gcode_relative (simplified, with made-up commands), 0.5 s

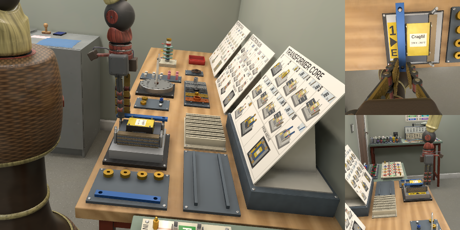R 348 -287 102, 4 -2 -100, -43 -90 0, 17. Base. Camera 113 -1156 498, 39 83 -41, 92 -39 9

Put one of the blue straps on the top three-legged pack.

G91 G1 X-0.2 Y0.0 Z-13.7 A0.1 B0.2 C0.0 S32.4
